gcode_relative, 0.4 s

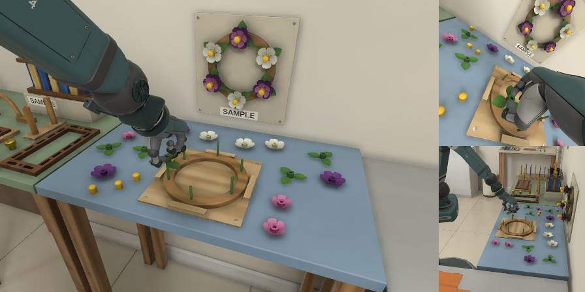R 478 -195 73, 6 9 -99, 82 -58 0, 3, tips 18 33 106, 18 60 108, 6 44 66. Base. Camera -1 -280 407, 85 -4 -52, -4 -100 2

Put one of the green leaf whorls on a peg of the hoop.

G91 G1 X6.5 Y1.8 Z-19.9 A-0.1 B0.1 C0.5 S0.1
